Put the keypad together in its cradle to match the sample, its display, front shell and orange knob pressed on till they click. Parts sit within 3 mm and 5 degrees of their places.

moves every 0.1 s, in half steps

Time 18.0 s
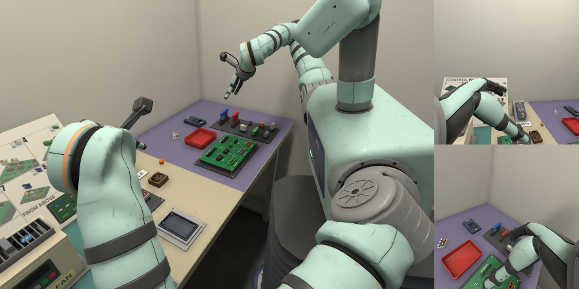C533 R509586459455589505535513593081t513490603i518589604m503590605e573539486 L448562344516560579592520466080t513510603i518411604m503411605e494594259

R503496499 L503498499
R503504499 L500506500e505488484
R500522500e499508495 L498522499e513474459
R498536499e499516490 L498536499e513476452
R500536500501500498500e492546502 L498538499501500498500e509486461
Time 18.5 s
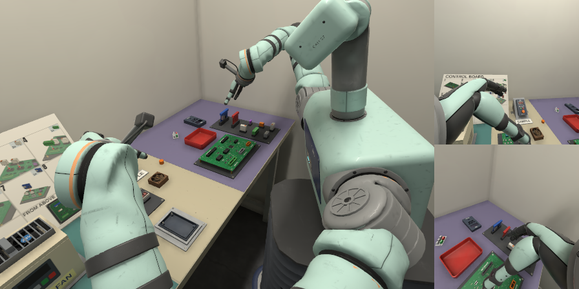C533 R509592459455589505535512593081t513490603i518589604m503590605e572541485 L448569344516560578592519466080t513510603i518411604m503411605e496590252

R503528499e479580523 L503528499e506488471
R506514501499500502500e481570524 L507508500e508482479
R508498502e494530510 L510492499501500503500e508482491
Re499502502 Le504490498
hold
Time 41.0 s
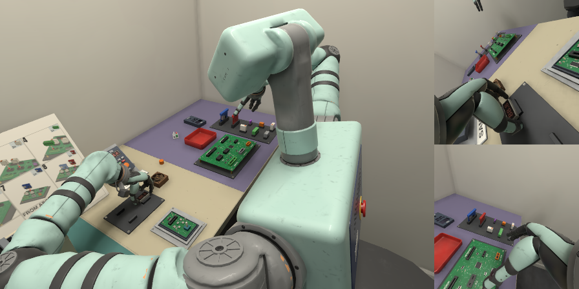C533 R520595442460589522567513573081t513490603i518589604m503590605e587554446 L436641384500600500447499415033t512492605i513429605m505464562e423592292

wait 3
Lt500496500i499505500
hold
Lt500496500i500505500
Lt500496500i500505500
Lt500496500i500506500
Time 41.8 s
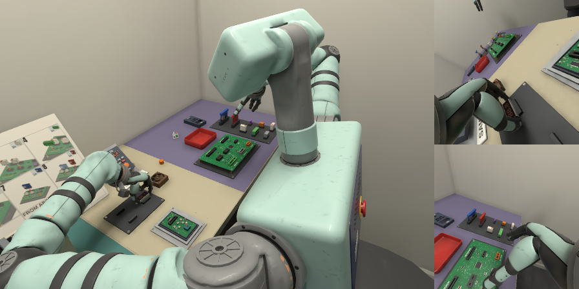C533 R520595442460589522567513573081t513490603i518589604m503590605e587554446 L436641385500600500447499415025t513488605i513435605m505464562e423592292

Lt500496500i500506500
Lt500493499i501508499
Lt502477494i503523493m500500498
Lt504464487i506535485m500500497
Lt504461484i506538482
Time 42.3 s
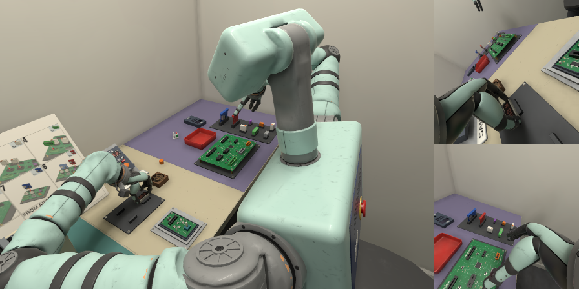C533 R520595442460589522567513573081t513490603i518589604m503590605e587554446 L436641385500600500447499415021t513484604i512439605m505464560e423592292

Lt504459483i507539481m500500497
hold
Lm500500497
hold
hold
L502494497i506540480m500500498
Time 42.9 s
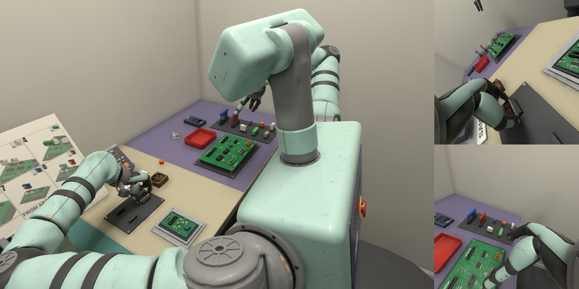C533 R520595442460589522567513573081t513490603i518589604m503590605e587554446 L436641385500600500447499415020t513484605i513439605m505464556e423592292

L502490497
L501480498
L503470495m500499498
L514466485
L528464473
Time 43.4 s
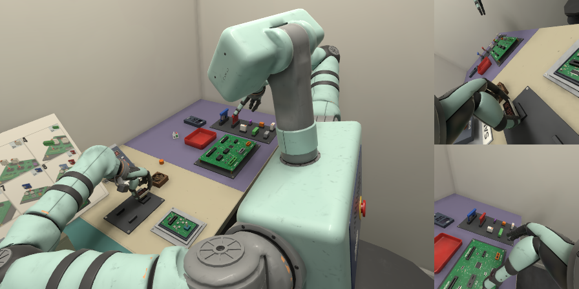C533 R520595442460589522567513573081t513490603i518589604m503590605e587554446 L437635383500600500447499415021t512484605i513439605m505463553e422589291

L548470454
L566478437501500498500
L575482429
L578486428
L568492438
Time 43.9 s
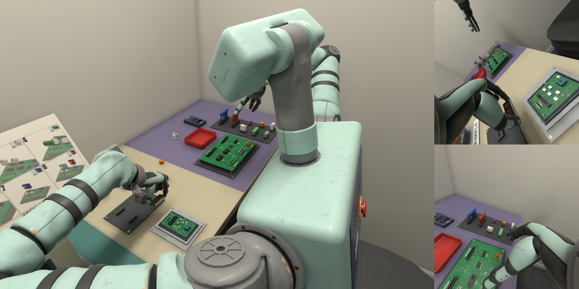C533 R520595442460589522567513573081t513490603i518589604m503590605e587554446 L455629368499600501447500415021t512484605i514439605m505463553e422583277

L555500451499502497500e501492482
L532514470
L513524487
L504520493t506460482
L502514497
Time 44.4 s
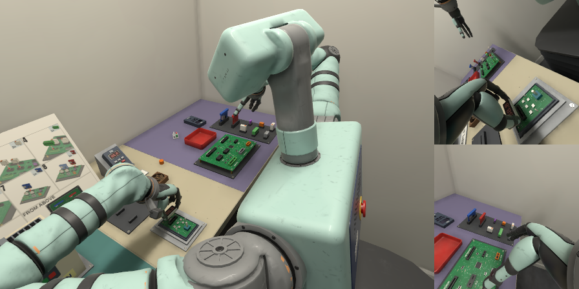C533 R520595442460589522567513573081t513490603i518589604m503590605e587554446 L462633361500600500446501416021t512484605i514438605m505463553e422584273

L501508498
L502504497
hold
hold
L499500497
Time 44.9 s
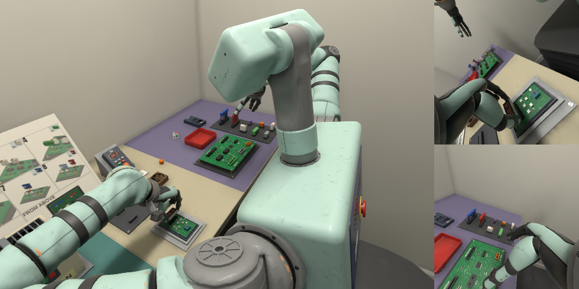C533 R520595442460589522567513573081t513490603i518589604m503590605e587554446 L462635361500600500446501416020t513484604i513438605m505463553e422585273

hold
hold
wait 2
L502500497502498501500
L502502497
L499502497
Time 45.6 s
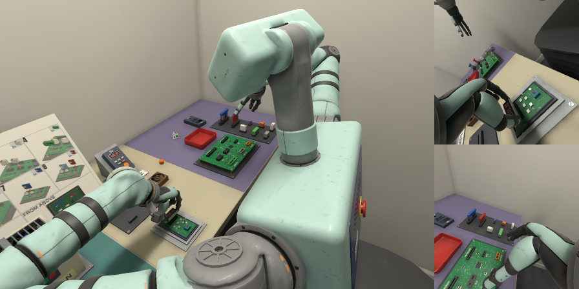C533 R520595442460589522567513573081t513490603i518589604m503590605e587554446 L462635361500600501447501415020t513484604i513438605m505463553e422585273

L499504497
L502506497
L502508497
L501508498501498503500
L501508498
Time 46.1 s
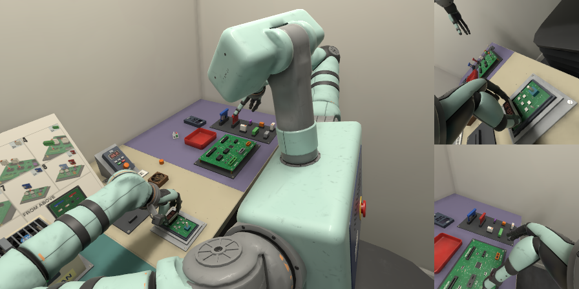C533 R520595442460589522567513573081t513490603i518589604m503590605e587554446 L462637361499600501448500415020t513484604i513438605m505463553e422586273

L501510498500500500500
L499512497
hold
hold
hold
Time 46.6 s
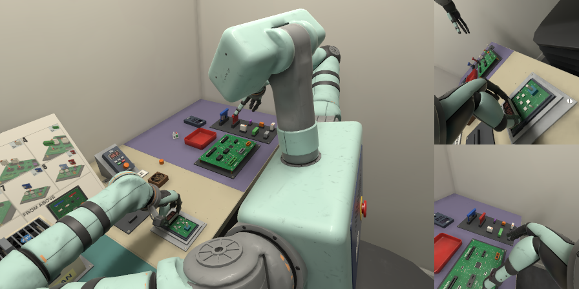C533 R521595442460589522567513573081t513490603i518589604m503590605e587554446 L462638361499600501448500415020t513484604i513438605m505463553e422587273

hold
hold
L502510497
L502512497
L502514497
L502512497
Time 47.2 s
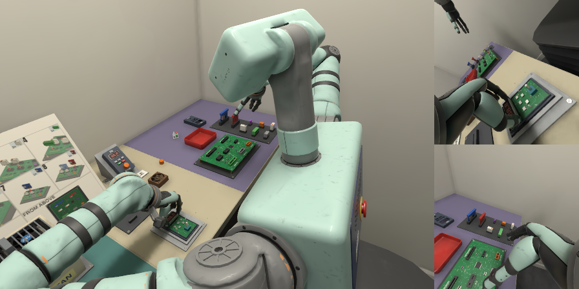C533 R520595442460589522567513573081t513490603i518589604m503590605e587554446 L462639361499600501448500415020t513484604i513438605m505463553e422588273

L502512497
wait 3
R502496497
hold
hold
L502508497t501478495i502522494
L502504497t500501500i500501500
L500502496i500499500
L499500497t501501500i501498500
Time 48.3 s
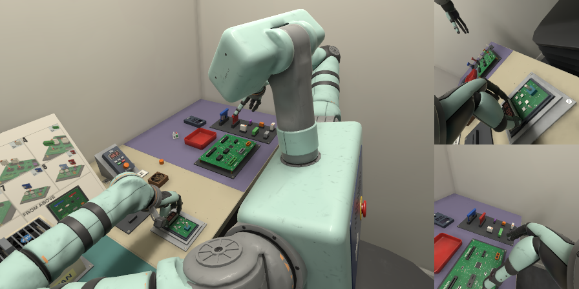C533 R520595442460589522567513573081t513490603i518589604m503590605e587554446 L462639361499600501448500415024t513486604i513437605m505463553e422588273

L502496497t501501500i501499500
Lt500502500i500498500
Lt500508499i500492500m500501503
L501498498t500507500i500491500m500500505
Lt500504500i500495500m500500506
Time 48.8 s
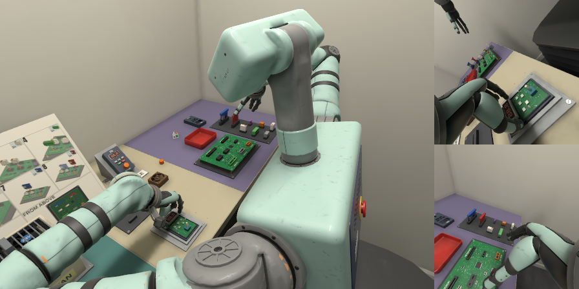C533 R520595442460589522567513573081t513490603i518589604m503590605e587554446 L463639361499600501448500415033t513492604i513429606m505463556e422587273

Li499500500m500500505
Lt500499500m500500504
L500492496m500500503
L500480496i500501500
L501462498
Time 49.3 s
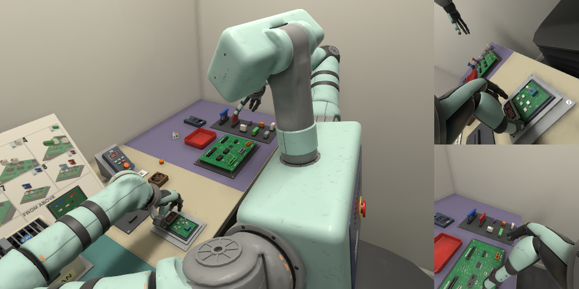C533 R520595442460589522567513573081t513490603i518589604m503590605e587554446 L462637361499600501448500415034t513493604i512429606m505463562e422586272

L501446498
L502432497
L502424497
L499436497
L499458497
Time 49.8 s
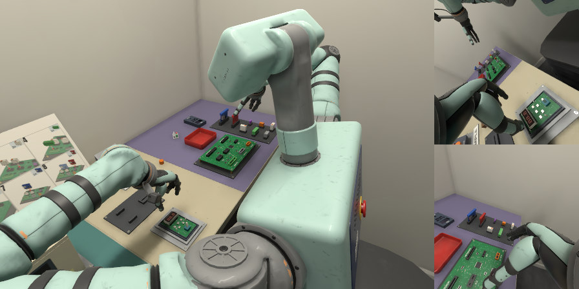C533 R520595442460589522567513573081t513490603i518589604m503590605e587554446 L462619361499600501448500415034t513493604i512429606m505463562e423575272

L501480498
hold
L500498496
L500498496
B500500499
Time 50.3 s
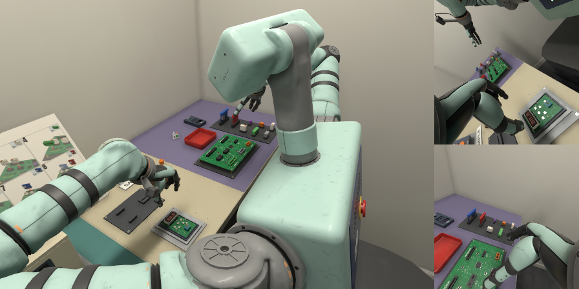C533 R520595442460589522567513573081t513490603i518589604m503590605e587554446 L462617361499600501448500415034t513493604i512429606m505463562e423574272

B501499493
B503497480
B504495466
B506494453
B507492443
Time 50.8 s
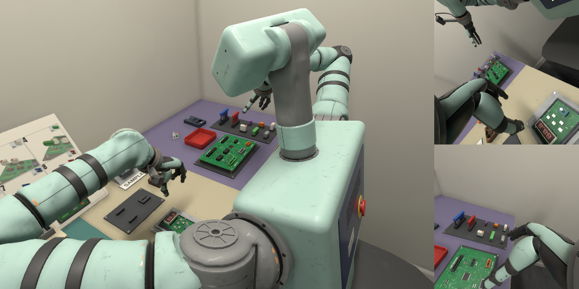C533 R532595447462589526574513566081t513490603i518589604m503590605e599554445 L466617372500600501440500420034t513493604i512429606m505463562e419574288

B508491435
B509490431
B509490429
B508490430
B507491435
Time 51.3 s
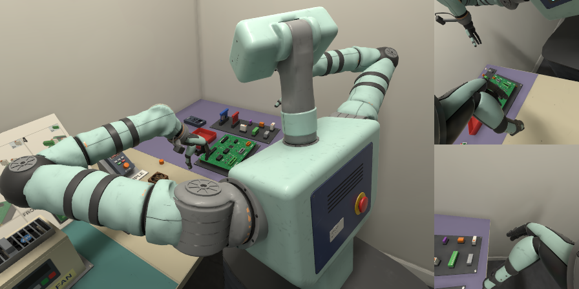C533 R565595454470589535589513544081t513490603i518589604m503590605e630554435 L482617399500600501421501439034t513493604i512429606m505463562e414574331

B507492442
B506494451
B505495463
R499494495 B503497477
B501499491
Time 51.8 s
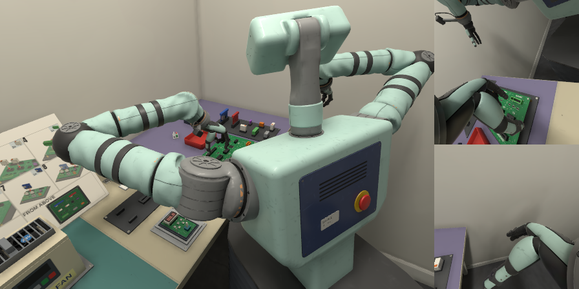C533 R587595455476589539595513529081t513490603i518589604m503590605e647555425 L496617415500600501412500453034t513493604i512429606m505463562e418574359

hold
hold
hold
hold
hold
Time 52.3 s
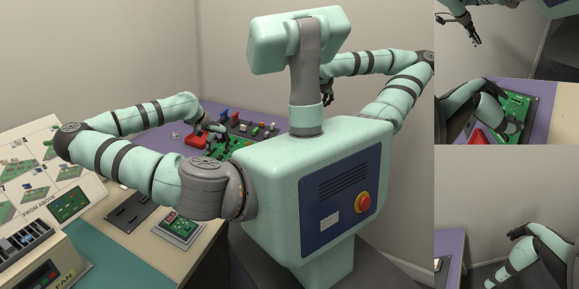C533 R587595455476589539595513528081t513490603i518589604m503590605e648555425 L496617414500600501412500453034t513493604i512429606m505463562e418574359

hold
hold
L490500508502494501500t500496500i501503500
L479504523503486502500t500488499i501511499m500500499
L463508543507476504500t500495500i501504500m500501500
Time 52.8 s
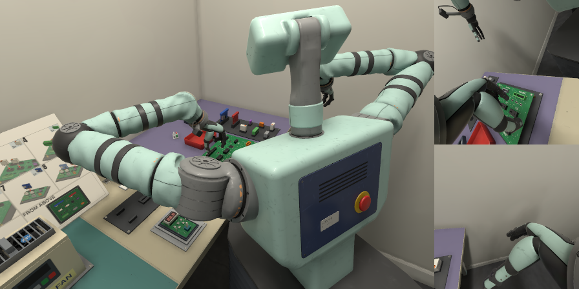C533 R587595455476589539595513528081t513490603i518589604m503590605e648555425 L493618418499600503415500447024t513486604i513436605m505463562e418574359

L448512560512466507500t500503500i500497500m500500501
L439514571513460510500m500500501
L436516576510458511500
L435516578507456509500
L432516578504456505500
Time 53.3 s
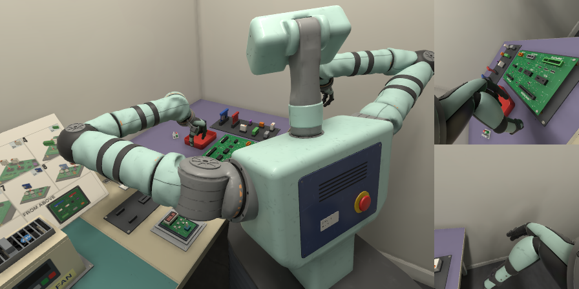C533 R587595455476589539595513528081t513490603i518589604m503590605e648555425 L475623439489599507442500419031t513491604i513431605m505463562e418576361

L430516577500456496500
L426514577496456488500
L427514575493458480500
L431516573493458473500
L431514568493460465500
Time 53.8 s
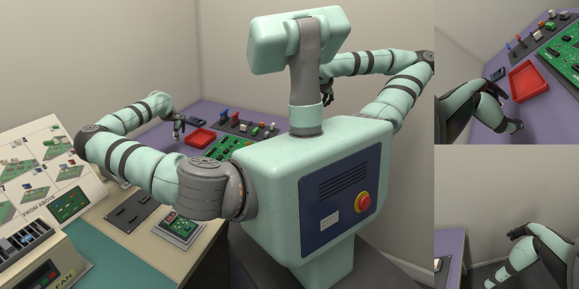C533 R587595455476589539595513528081t513490603i518589604m503590605e648555425 L456628460506600498478500402031t513491604i513431605m505463562e422581368

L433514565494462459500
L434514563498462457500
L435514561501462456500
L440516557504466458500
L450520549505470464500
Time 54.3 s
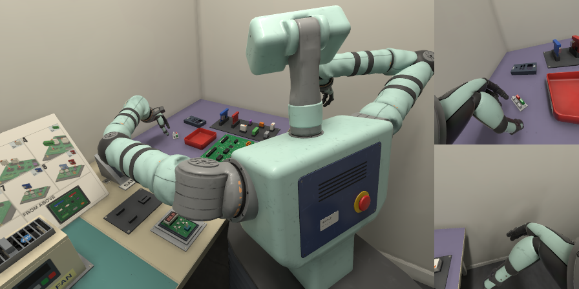C533 R587595455476589539595513528081t513490603i518589604m503590605e648555425 L441632476542591503509499400031t513491604i513431605m505463562e429591378

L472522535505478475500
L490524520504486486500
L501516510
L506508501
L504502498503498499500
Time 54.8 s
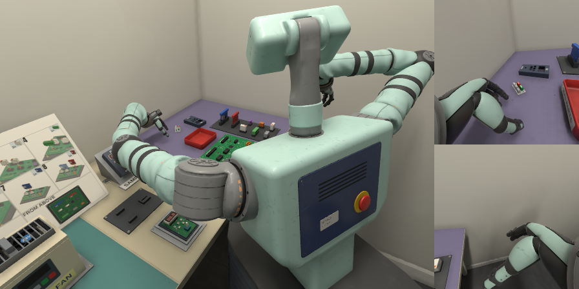C533 R587595455476589539595513528081t513490603i518589604m503590605e648555425 L439638483553584511520500402031t513491604i513431605m505463562e435597383

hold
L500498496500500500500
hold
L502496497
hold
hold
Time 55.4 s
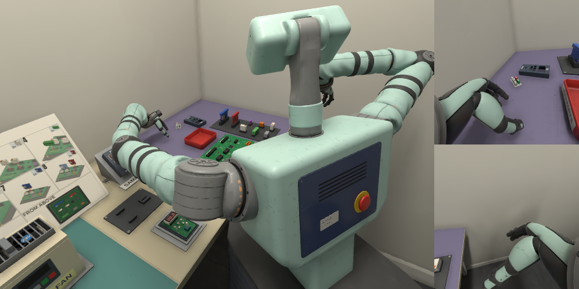C533 R587595455476589539595513528081t513490603i518589604m503590605e648555425 L439638483553584511520500402031t513491604i513431605m505463562e434597383

hold
hold
L502496497
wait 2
L502488497
L502478497
L500462496
L500446496
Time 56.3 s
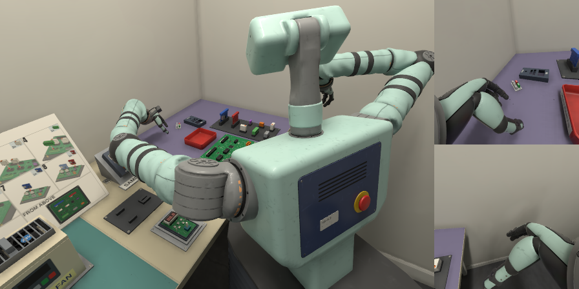C533 R587595455476589539595513528081t513490603i518589604m503590605e648555425 L439632483553584511520500402031t513491604i513431605m505463562e434595383

L500428496e495460501
L503422495
L502436497
L502458497
L499476497
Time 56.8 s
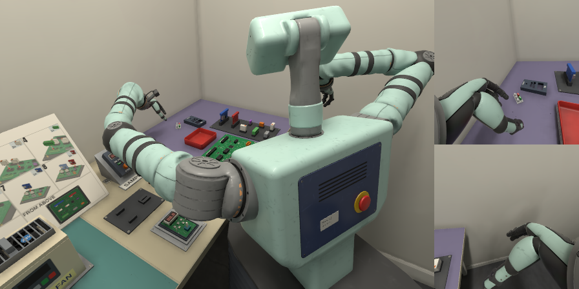C533 R587595455476589539595513528081t513490603i518589604m503590605e648555425 L439617483553584511520500402031t513491604i513431605m505463562e432586382

hold
hold
hold
B501497495
B505490482
B510480465
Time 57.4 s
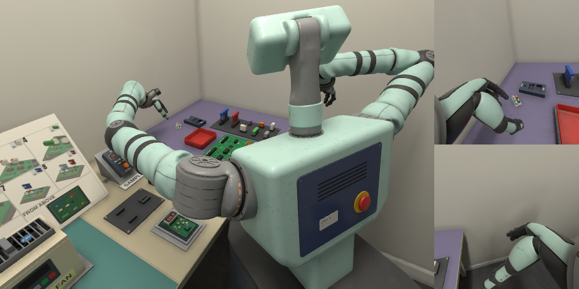C533 R591594454478589540596512526081t513490603i518589604m503590605e651555424 L443617486554584510518500402031t513491604i513431605m505463562e434585387

B514472450
B516467442
L507496500 B516466442
B514470449
B510479462
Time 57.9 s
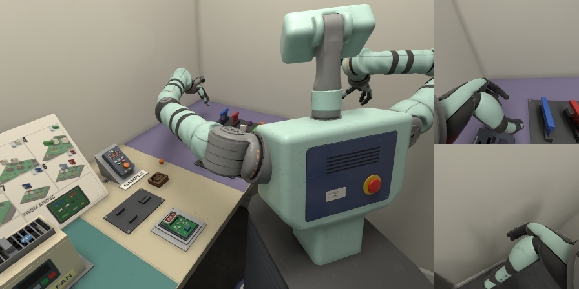C533 R628596460485589543599513506081t513490603i518589604m503590605e679555417 L490617521554584498498499400031t513491604i513431605m505463562e459585424

B505489479
hold
hold
hold
hold
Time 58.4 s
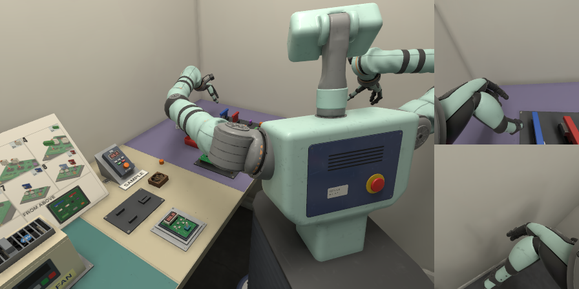C533 R633595458488589544599512503081t513490603i518589604m503590605e684555414 L497617524555584497494500400031t513491604i513431605m505463562e464586429

hold
hold
hold
hold
hold
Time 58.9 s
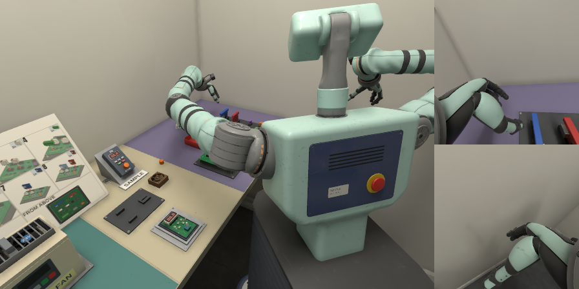C533 R634595459487589544599513503081t513490603i518589604m503590605e684555414 L497617525554584497494500400031t513491604i513431605m505463562e465585430

L498498496
L486502492
L469506486500498500500
L439512477500494500500
L414518472500492500500
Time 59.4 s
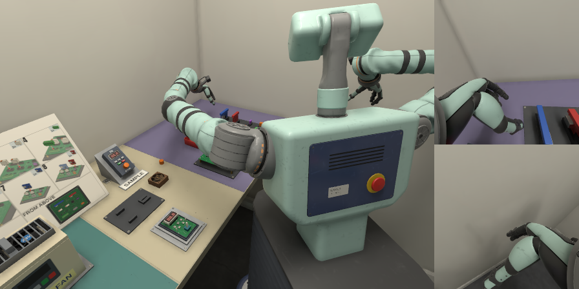C533 R634595459487589544599513503081t513490603i518589604m503590605e684555414 L490619522554584498496500400031t513491604i513431605m505463562e460587426

L405524468500492500500
L401526466500492500500
L401524466500492500500
L401524466500492500500
L403524467500492500500
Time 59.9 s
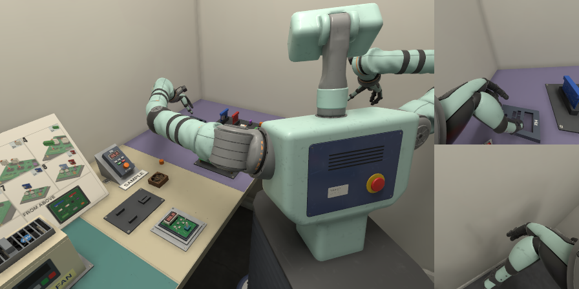C533 R634595459487589544599513503081t513490603i518589604m503590605e684555414 L462627514554584502504500400031t513491604i513431605m505463562e450592418

L403524467500492500500
L409526469500492500500
L420526470500492500500
L449526481500494500500
L478526489
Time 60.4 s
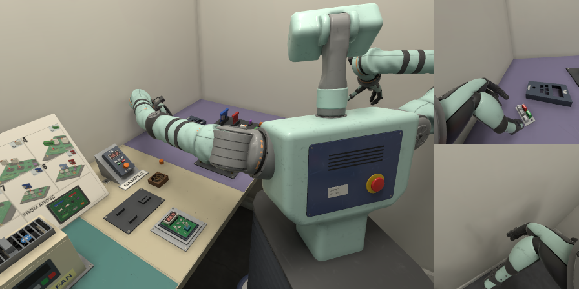C533 R633595459487589544599513503081t513490603i518589604m503590605e684555414 L439635508555583506511500401031t513491604i513431605m505463562e450595417

L498518496501498503500
L505510499
L505504496
hold
hold
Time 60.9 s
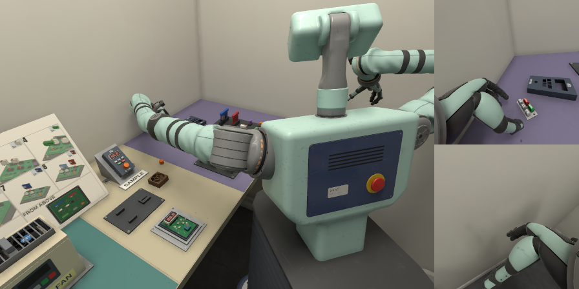C533 R634595459487589544599513503081t513490603i518589604m503590605e684555414 L439638508554584507512500401031t513491604i513431605m505463562e451597417

hold
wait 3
L506494494
hold
L505496496
hold
